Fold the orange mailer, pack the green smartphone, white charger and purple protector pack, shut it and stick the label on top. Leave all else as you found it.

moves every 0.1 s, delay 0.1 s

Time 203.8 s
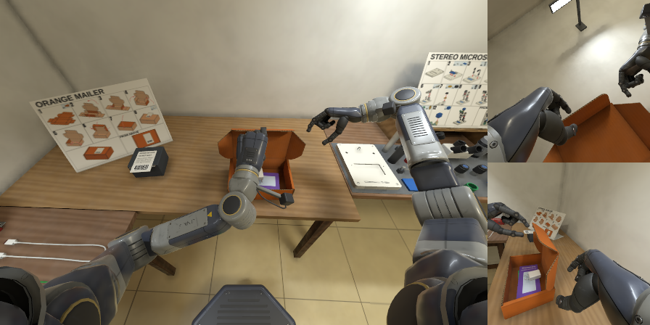C549 R562598368448584482431471567035t515512625i515581626m506543574r490540566l479539559e601583289 L505586347523552582485585450028t515481624i515421625m506457570r490459562l478460556e423620282 E500548

L457496499487511505500t500509500r500500504l500500503e451485489
L456497500487512505500m500500503l500500502e444474490
L458499500487512505500r500500502l500500502e440463490
L460502502486512505500r500500502e440452489
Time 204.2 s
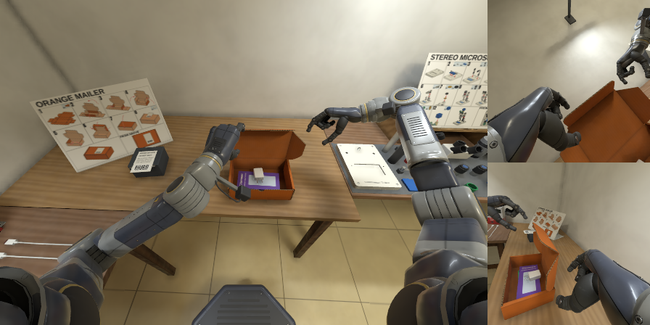C549 R562598368448584482431471567035t515512625i515581626m506543574r490540566l479539559e601583289 L487586348531569566468573439034t515487624i515419625m506457574r490459565l478460559e400609277 E500548

L466503506486512503500e446445489
L474504509485512500500l501501501e456442491
L481506511485512499500
L486507512486512498500e475432499
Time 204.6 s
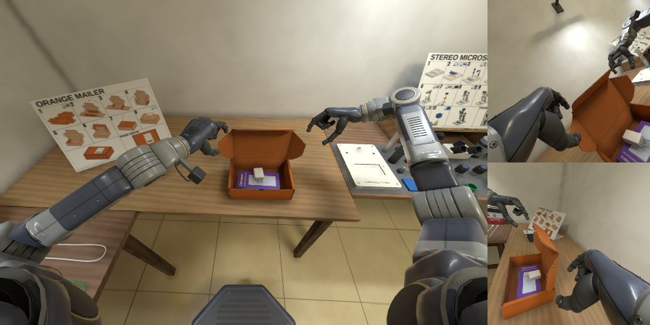C549 R562597368448584482431471567035t515512625i515581626m506543574r490540566l479539559e601583289 L478588351538580547457560433034t515487624i515419625m506457574r490459566l479461560e380584273 E500548

L488507513487511498500
L488505513489508498500
L489504513491506498500
L491505513491507498500
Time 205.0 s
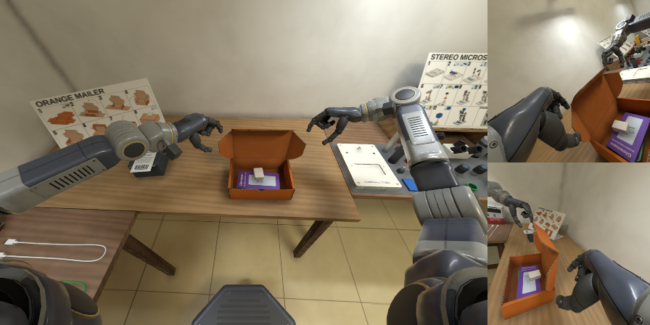C549 R562597368448584482431471567035t515512625i515581626m506543574r490540566l479539559e601583289 L472591357546585526449549429034t515487624i515419625m506457574r490459566l479461560e376562274 E500548

L490507514488509498500
L489508516486511497500
L488509517486512497500
L488509517487513498500
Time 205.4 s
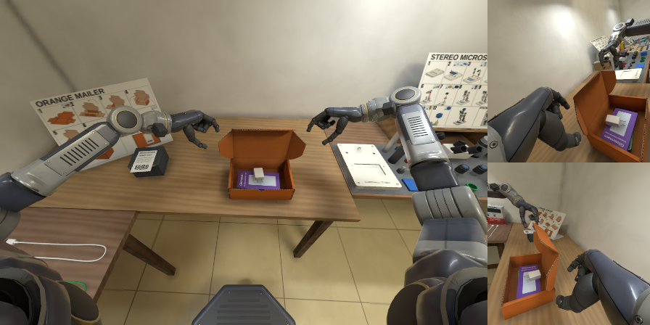C549 R562597368448584482431471567035t515512625i515581626m506543574r490540566l479539559e601583288 L468594363551586503440538429034t515487624i515419625m506457574r490459566l479461560e381573282 E500548

L488509517487512498500
L489508514488510498500
L494505507493506499500
hold
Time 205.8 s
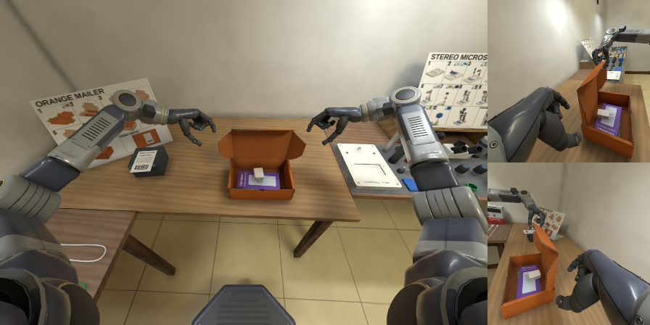C549 R562597368448584482431471567035t515512625i515581626m506543574r490540566l479539559e601583288 L464598368552583481431529434034t515487624i515419625m506457574r490459566l479461560e389575291 E500548

L499499499
hold
hold
R490510499501501501500 L510509503501501499500
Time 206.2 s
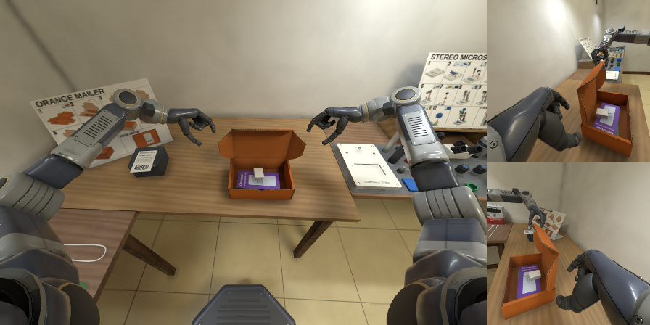C549 R562597368448584482431471567035t515512625i515581626m506543574r490540566l479539559e601583288 L464597368552584482431529434034t515487624i515419625m506457574r490459566l479461560e389575291 E500548

R481518500502501502500e496514496 L519517507502503498500
R481513511 L520514516
R484503521 L518504521
R479499514 L521500514e517494516
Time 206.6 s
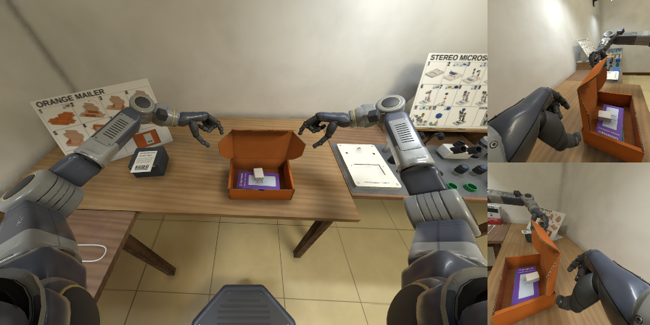C549 R554603373446583484432469567035t515512625i515581626m506543574r490540566l479539559e597585291 L472603375553583481429531436034t515487624i515419625m506457574r490459566l479461560e397578298 E500548

R473499502 L525499503
R471499492501501500500 L528498492
R470498487 L529499486
R471499485e501510493 L530500484
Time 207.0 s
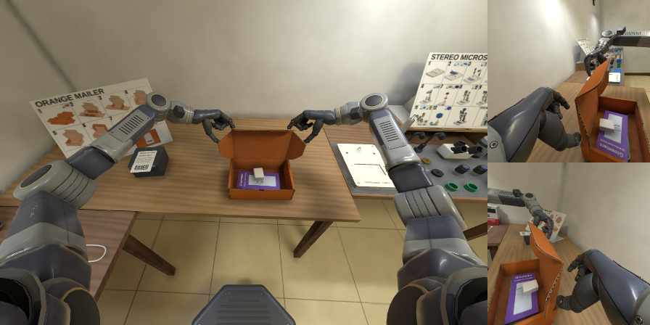C549 R541602371446583485433469567036t514511625i515581626m506543574r490540566l479539559e596589290 L486603373553583482429531436035t514488624i515419625m506457574r490459566l479461560e400577300 E500548

R472500484501499501500 L528500483502500499500
R482503480506497505500 L517503479506503495500e495513492
R494506476511495509500t503503500 L504505475511506491500
R499508474513493510500t504504500 L499507474513507489500t503496500
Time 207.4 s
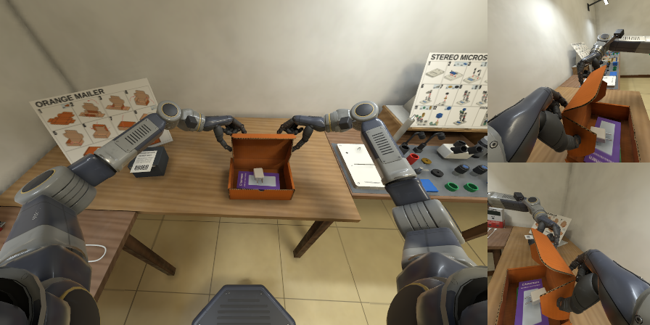C549 R535604364442581490432459561037t512510625i515581626m506543574r490540566l479539559e597598284 L491604365557581486429541443037t513490624i515419625m506457574r490459566l479461560e398583296 E500548

R500511474514491510500t505505500 L499510475514508489500
R500514476514490509500 L499514476514509490500t504496501
R500516478514489508500t504504500 L499516477514510492500
R500518479514489507500e492515489 L499518479514512493500t504497501
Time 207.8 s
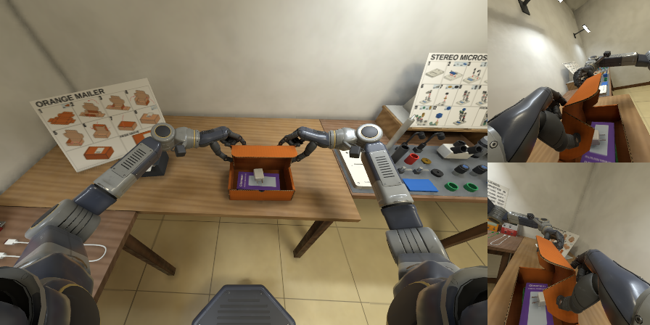C549 R535609355433574497431439540035t515513624i515581626m506543574r490540566l479539559e593609275 L491609356567574495430561462034t514487625i515419625m506457574r490459566l479461560e398599286 E500548

R500519481514488506500t503503499 L499519481514512494500
R500520483514488505500 L500521483514512495500e510517493
R499520486513489503500 L500521486513511496500t502498500
R499513491508493502500 L500513491508508498500
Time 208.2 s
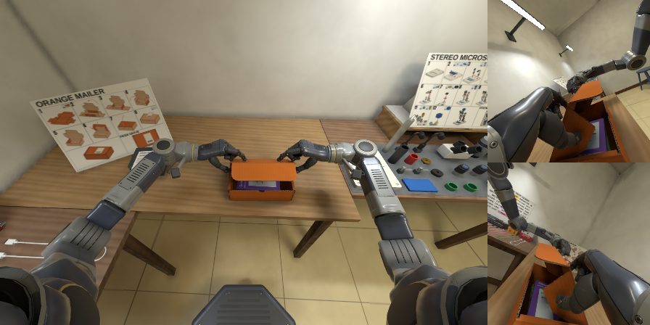C549 R534617348428570501431429515034t516513624i515581626m506543574r490540566l479539559e590613272 L491617349572569497431571488034t516486625i515419625m506457574r490459566l479461560e402607282 E500548

R499505496503497501500 L500505496
Rt501502501 Lt501499500i500501501
Rt500502501
R501497499 L500500498t500499499
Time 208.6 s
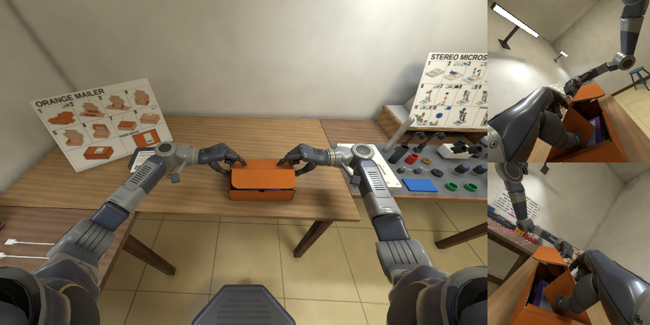C549 R534618347428569501431428512034t516513624i515581626m506543574r490540566l479539559e589614272 L491618348572569497431572492034t516487625i515419626m506457574r490459566l479461560e403608282 E500548

R510482499 L500500496
R518466499t500502500 L500501494t499498499
R513460496500502499500e513487502 L500501495t499499500
R503463493499504497500t499501500e512491497 Lt499498500i500501499
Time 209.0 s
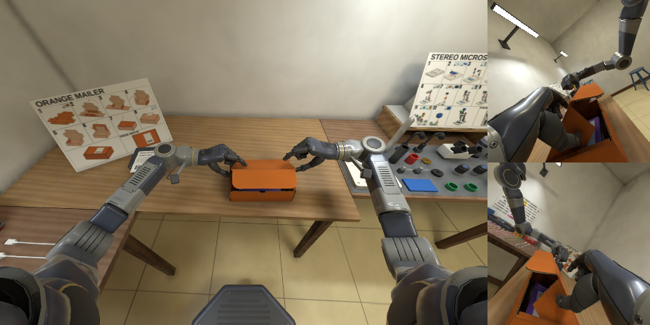C549 R539607347428570502431429512033t516514624i515581626m506543574r490540566l479539559e593610273 L491618347572569497431572492035t516487624i515417626m506457574r490459566l479461560e402608281 E500548

R495476491498509495500t499499500e508500489 Lt500494500i501505499m500500499r500500499l500500499
R491490491497513493500 Lt500491500i501507500m500500497r500500497l500500498
R488497491497515493500 Li501508500l500500497
R486499491497516492500 Lt501493500m500500497r500500497
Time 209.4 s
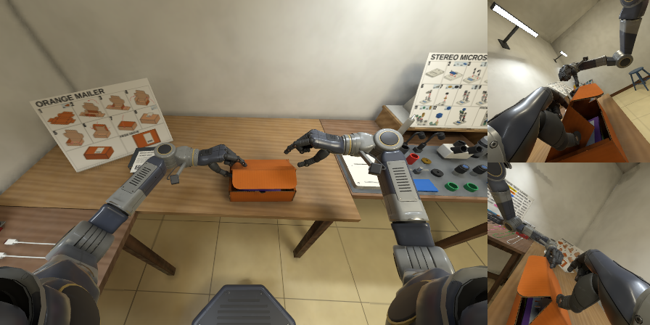C549 R536601343438577512428438530034t515514624i515581626m506543574r490540566l479539559e596612266 L491618347572569497431572492032t516484624i514418625m506457571r490459563l479461557e402608281 E500548

R486499491497516492500 Lt501495500i501506500m500500497r500500497l501500497
R486499490498515492500 Lt500497500i501504500m500500497
R486500490498515492500 Lt500498500i501503500r500499498l500499499
R485500491497516492500e504499492 Lt500499500i501502500r499499500
